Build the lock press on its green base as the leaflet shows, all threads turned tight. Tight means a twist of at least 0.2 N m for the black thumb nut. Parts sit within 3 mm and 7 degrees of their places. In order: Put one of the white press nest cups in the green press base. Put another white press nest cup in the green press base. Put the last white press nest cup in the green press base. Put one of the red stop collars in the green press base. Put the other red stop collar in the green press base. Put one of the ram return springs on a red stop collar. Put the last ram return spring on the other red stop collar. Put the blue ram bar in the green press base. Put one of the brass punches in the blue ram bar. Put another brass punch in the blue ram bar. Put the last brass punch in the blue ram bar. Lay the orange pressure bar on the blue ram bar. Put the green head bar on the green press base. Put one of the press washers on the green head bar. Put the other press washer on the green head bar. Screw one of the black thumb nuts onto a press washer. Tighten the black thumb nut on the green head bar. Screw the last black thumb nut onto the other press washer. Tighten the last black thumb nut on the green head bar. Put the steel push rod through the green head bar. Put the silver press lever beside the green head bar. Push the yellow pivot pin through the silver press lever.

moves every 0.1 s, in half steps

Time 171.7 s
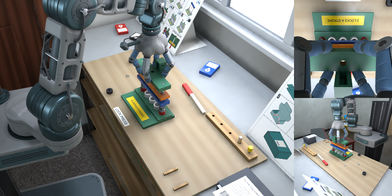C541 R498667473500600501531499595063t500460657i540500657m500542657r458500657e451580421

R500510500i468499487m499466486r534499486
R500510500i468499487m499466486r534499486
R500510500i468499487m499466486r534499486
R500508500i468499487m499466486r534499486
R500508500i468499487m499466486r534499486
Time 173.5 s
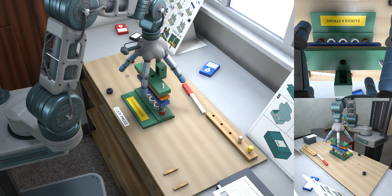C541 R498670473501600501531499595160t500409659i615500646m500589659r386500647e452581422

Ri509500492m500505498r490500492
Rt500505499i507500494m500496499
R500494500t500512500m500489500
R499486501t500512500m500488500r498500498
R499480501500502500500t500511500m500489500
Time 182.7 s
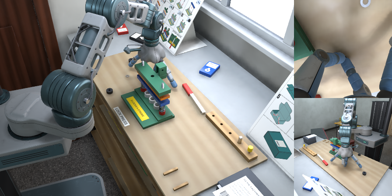C541 R498702514500600500563500578000t500493657i615500645m500507658r385500646e467601460

Ri493500505r507500505
Ri493500505r507500505
Ri493500504r507500505
Ri493500504r504500503
Ri492500504r501500500
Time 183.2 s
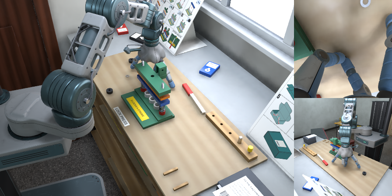C541 R498702514500600500563500578000t500493657i605500652m500507658r394500652e467601460

Ri493500504r497500498
hold
Rr497500498
R500498500i498500501
R500486500
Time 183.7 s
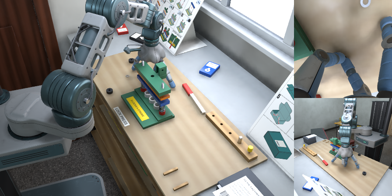C541 R498702514500600500563500578000t500493657i598500656m500507658r391500651e467601460

R500468500
R500438497
R501412496
R504394487500502500500
R505390474
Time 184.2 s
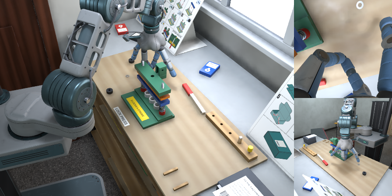C541 R499685513500600500563500577000t500493657i597500656m500507658r391500650e464594455

R508392456500504500500
R510400439499506501500
R512412422499506501500
R513424412499506501500
R515436403499508501500
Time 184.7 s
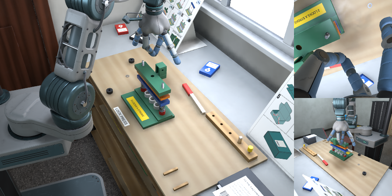C541 R501660496500600501567500574000t500493657i597500656m500507658r391500650e459584438

R517448396499508501500
R518466389499508501500
R519480384499508501500
R518494386497508500500
R517506396499508499500
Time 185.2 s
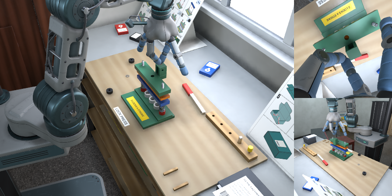C541 R506652467500600500572500569000t500493657i597500656m500507658r391500650e452579420

R511528426500506500500e488504459
R508546459
R504544484
R500532497
R497516500
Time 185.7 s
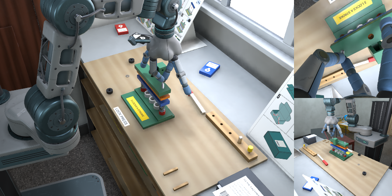C541 R507660457499600500574500567000t500493657i597500656m500507658r391500650e451580414

R500506500
hold
hold
hold
R499502501
R499504501
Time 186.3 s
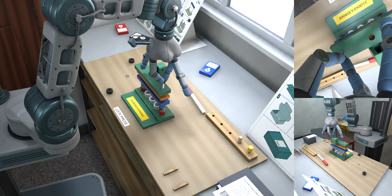C541 R507661457500600500574500567000t500493657i597500656m500507658r391500650e451580415

R497506500
R499508499
hold
hold
hold
Rt500519487i503500499m500470477r498500499
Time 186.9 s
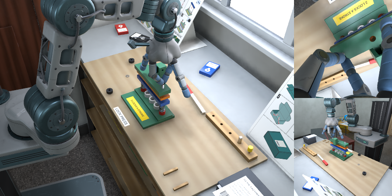C541 R507663457500600500574500567000t500493657i597500656m500507658r391500650e451580415

R500502500t500508494i513500493m500484489r494500496
Rt500496499i520500487m500502497r491500493
Rt500491501i518500488m500509500
Ri514500490r494500495
Ri510500492r494500495
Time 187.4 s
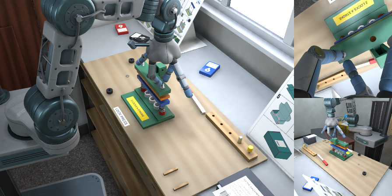C541 R507663457500600500574500567011t500485657i620500642m500514657r382500643e451580415

Rr495500495
Rr495500496
hold
hold
R500502500
R500504500
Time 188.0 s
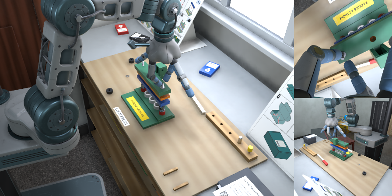C541 R507663457500600500574500567013t500484657i624500638m500516657r376500639e451580415

R500504500
R500504500
hold
R500500500
R500488500
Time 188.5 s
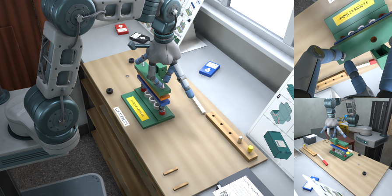C541 R507664457500600500574500567013t500484657i624500638m500516657r376500638e451580415

R500474500
R494460513
R482452532500496500500
R469460558500492500500
R454484583499490501500
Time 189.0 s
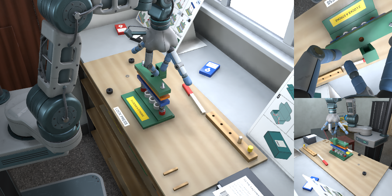C541 R503654463500600500572500569013t500484657i624500638m500516657r376500638e449579416

R448504599500488500500
R445510602500488500500
R445510599500488500500
R446510600500488500500
R445512602500486500500
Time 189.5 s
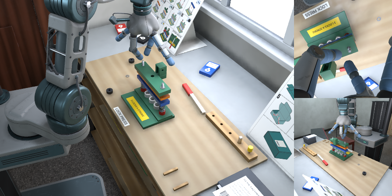C541 R490656489500600499564500577013t500484657i624500638m500516657r376500638e451580429

R444510600500486500500
R445516599501486501500
R446524597503488500500e503522568
R453540584503490500500
R462560565500492500500
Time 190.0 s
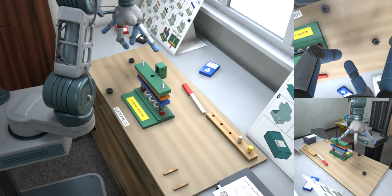C541 R476662514500600500555500583013t500484657i624500638m500516657r376500638e452584447

R476578544500494500500
R488590525
R495594509503498500500
R499596501
R500590497
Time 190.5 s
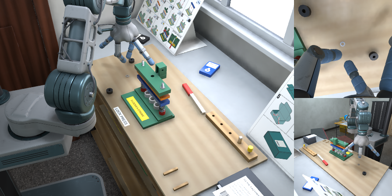C541 R472685520500600499553500585013t500484657i624500638m500516657r376500638e453590458

R500576497e508528518
R501558499e506524514
R501540499e506516511
R501522499e503508506
Re501504501
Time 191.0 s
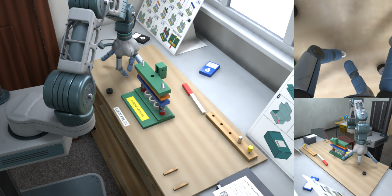C541 R472699520500600500553500585013t500484657i624500638m500516657r376500638e455595462

hold
hold
R500500500
hold
R500504500
R500510500
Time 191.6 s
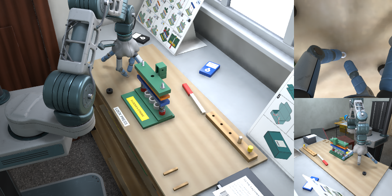C541 R472699520500600500553500585013t500484657i624500638m500516657r376500638e455596462

R500512500500498500500
R500510500
R500510500
R500510500
R500510500
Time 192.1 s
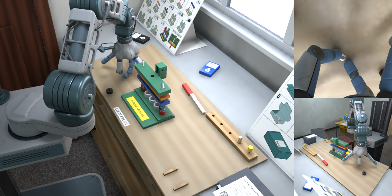C541 R472702520500600500552500585013t500484657i624500638m500516657r376500638e455597463

R500500500
hold
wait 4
Rt500501500m500499500
Rt500505500m500495500
R500502500
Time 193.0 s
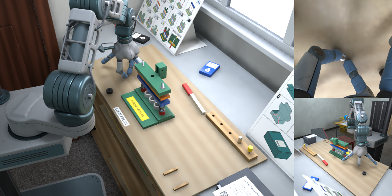C541 R472702520500600500552500585008t500486658i624500638m500514657r376500638e455597463

Rt500505500m500495500
Rt500505500m500495500
Rt500506500m500495500
Rt500505499m500497500
Rt500510494i498500501m500486492r501500501
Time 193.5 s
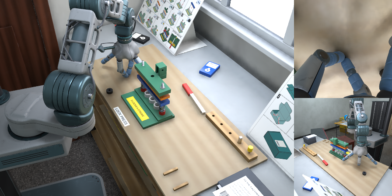C541 R472702520500600500552500585000t500491658i624500638m500508658r376500638e455597463

Rt500518488i495500504m500474482r504500504
Rt500523485i493500506m500467475r507500506
Rt500523485i493500505r507500506
Ri493500505r507500506
Ri493500505r507500505
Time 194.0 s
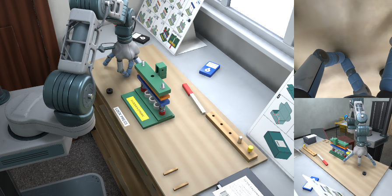C541 R472702520500600500552500585000t500492657i614500645m500507657r385500646e455597463

Ri493500505r506500504
Ri493500505r505500504
Ri493500504r507500504
R500496500i493500504r506500504
R500484500i492500504r503500502
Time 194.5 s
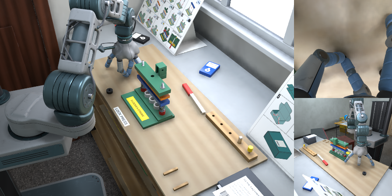C541 R472701520500600500552500585000t500492657i604500652m500507657r394500652e455597463

R501466499r504500502
R505440491500498500500i494500503r501500501
R512420481500496500500
R522408464500492500500r501500500
R530408449499490501500r497500498
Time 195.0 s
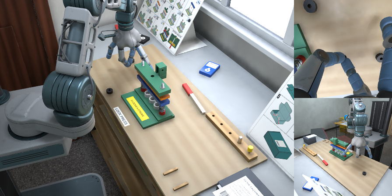C541 R475683515500600501548499587000t500492657i598500655m500508658r396500653e454590454

R536412440499488501500
R538416435499486501500r501500500
R539418433500484500500
R539418433499484499500
R538422437497486500500r504500502
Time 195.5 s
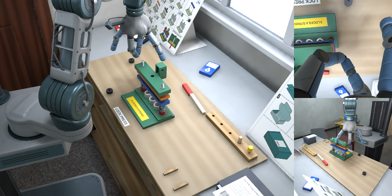C541 R485661498500600501537499593000t500492657i597500656m500508658r397500653e452582437

R536436443499488501500r505500502
R526476459499490501500
R516514474499494499500r504500502
R507530490
R501526496
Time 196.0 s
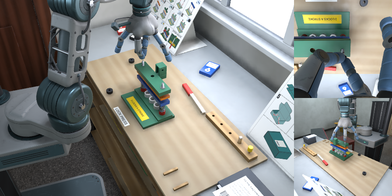C541 R490659490500600500531500595000t500492657i597500656m500508658r402500656e451580430

R500514500500500500500
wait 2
R500500500
hold
R500504500
R500508500
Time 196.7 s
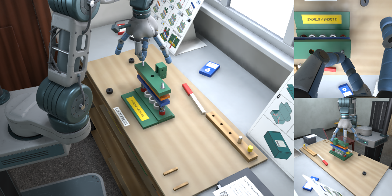C541 R490661490500600500531500595000t500492657i597500656m500508658r403500656e452581431

R499510499
R499510499
hold
R500502500
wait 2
Rt500522485i501500500m500468475r499500499
Rt500514491i508500496m500478484r492500496
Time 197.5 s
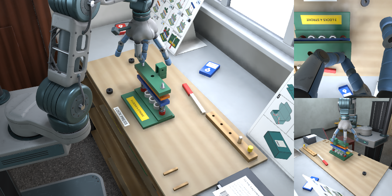C541 R490663490500600500531500595000t500492657i598500656m500508657r403500656e452581431

R500502500t500501497i515500491m500496495r485500491
Rt500492500i519500488m500508500r480500488
Rt500491501i515500490m500510501r481500486
Ri511500492m500509502r486500489
Rt500497501i508500493m500504501
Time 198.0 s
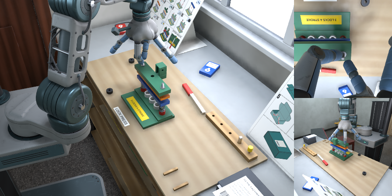C541 R490663490500600500531500595013t500484657i618500643m500515657r379500641e452581431

Ri506500495r497500497
hold
hold
hold
R500502500
R500504500
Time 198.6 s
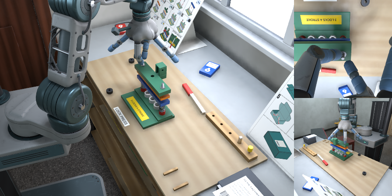C541 R490663490500600500531500595014t500483658i624500638m500516658r376500638e452581431

R500506500
hold
hold
R500494500
R500480500
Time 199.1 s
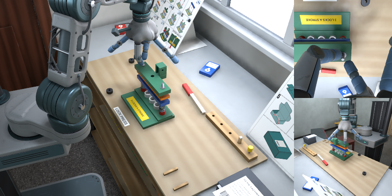C541 R490663490500600500531500595014t500483658i624500638m500516658r376500638e452581431

R500468500
R500466500
R500472500
R500484500
hold
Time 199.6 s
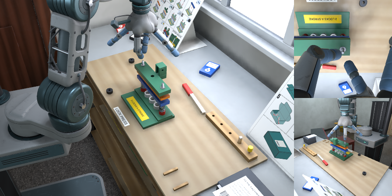C541 R490656490500600500531500595014t500483658i624500638m500516658r376500638e451580430

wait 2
Rt500496502i498500502m500505502r502500502
Rt500476507i490500508m500525507r509500508
Rt500453506i480500514m500552506r520500514
Rt500440499i474500516m500560500r526500516
Rt500450493i478500512m500554493r522500512
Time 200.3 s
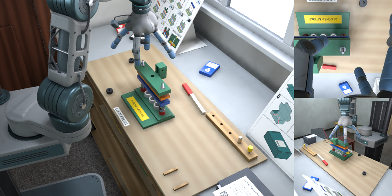C541 R490657490500600500531500595104t500437665i607500651m500560665r393500651e451580430

Rt500469493
hold
hold
R500498500t500500499i498500501m500501500r503500501
R500490500500498500500t500512500i487500501m500488500r513500501
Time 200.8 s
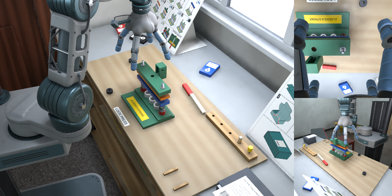C541 R490656490500600500531500595160t500407658i594500657m500593657r406500657e451580430

R496482502500496500500i487500500m500488500r513500500
R489486501500490500500t500511500i489500500m500490500r511500500
R483494501500486500500t500511499i490500499m500490499r510500499
R480502501500482500500t500511500i489500500m500489500r511500500
R480506501500482500500t500511500i489500500m500489500r511500500
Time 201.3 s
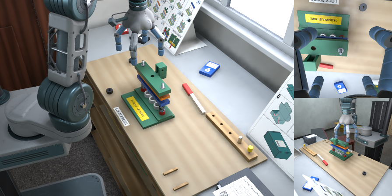C541 R487654490500600500522500598129t500427657i575500658m500575658r425500658e450579429

R480508501500482500500t500512500i489500500m500489500r511500500
R482506502500484500500t500512500i489500500m500489500r511500500
R482506502500484500500t500512500i489500500m500489500r511500500
R479506502500482500500t500512500i489500500m500489500r511500500
R480508501499482501500t500512500i489500500m500489500r511500500
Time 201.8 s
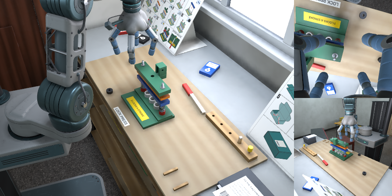C541 R482656491500600500506500600094t500445658i559500658m500559658r441500658e448579428

R480506501499482501500t500512500i488500500m500488500r512500500
R482506502500482500500t500512500i488500500m500488500r512500500
R480506501500484500500t500512500i488500500m500488500r512500500
R480508501500484500500t500513500i487500500m500487500r513500500
R479508502500482500500t500512500i487500500m500487500r513500500
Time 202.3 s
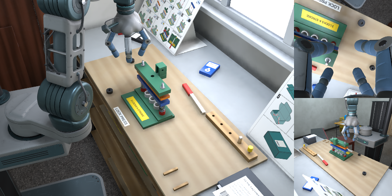C541 R477658491500600500490500600057t500465658i541500658m500541658r459500658e446578427

R480506501500482500500t500506500i487500500m500487500r513500500
R480506501501482501500t500503499i495500499m500495499r505500499
R482506502501484501500t500510496i485500494m500485494r514500494
R480506501500484500500t500504499i494500498m500494498r505500498
R480506501500482500500t500506498i489500496m500488496r511500496
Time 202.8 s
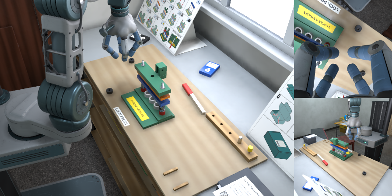C541 R472659491500600500475500597028t500477655i524500655m500524655r475500655e445578426

R480508501500482500500t500495502i504500503m500504503r497500503
R482508502500482500500m500505503
R482506502500484500500
R480506501500484500500
R480508501500482500500i501500500
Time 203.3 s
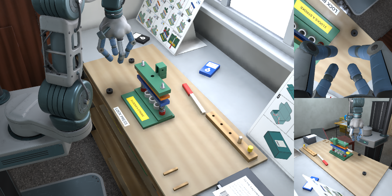C541 R467661492500600500460500592035t500473657i528500658m500527658r473500657e444578426

R480508501500482500500
R480510501500484500500
R482512499500484500500
R483512501499484501500
R482514502499484501500
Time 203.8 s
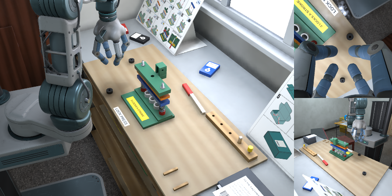C541 R462664492500600500446500584036t500472657i528500657m500528658r473500658e443577426

R483518501500486500500e493506502
R486520501500488500500
R484524499500488500500
R485538502501486501500
R485552502501484501500
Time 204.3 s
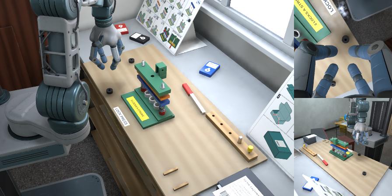C541 R457671492500600500436500577036t500472657i528500657m500528658r472500658e442579427

R487572499500488500500
R492586500500492500500
R496584502
R499570499
R501550499
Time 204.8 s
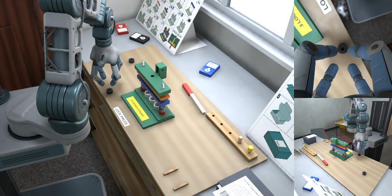C541 R455690493500600500431500573036t500472657i528500657m500528658r472500658e444582436

R501532499
R500516500
hold
hold
hold
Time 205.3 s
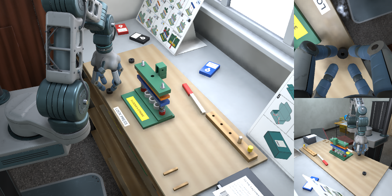C541 R455695492500600500431500573036t500472657i528500657m500528658r472500658e444583439

R500514500
R500528500
R500534500
R501528499
R501516499
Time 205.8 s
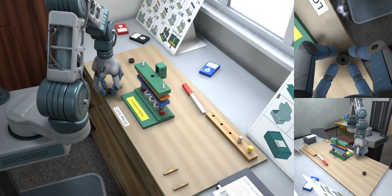C541 R456701492500600500432500573036t500472657i528500657m500528658r472500658e445585442

R500506500
hold
hold
Rt500504500i495500500m500495500r505500500
hold
Rt500505500i495500500m500494500r505500500
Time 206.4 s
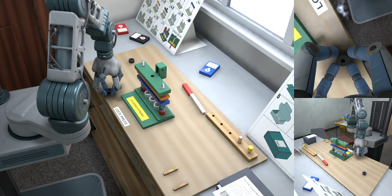C541 R456702492500600500431500573029t500476657i524500657m500524658r476500658e445585443

Rt500505500i495500500m500494500r505500500
Rt500505500i495500500m500495500r505500500
Rt500505500i495500500m500494500r505500500
Rt500501499i498500499m500496498r503500498
Rt500505497i492500496m500491495r509500496
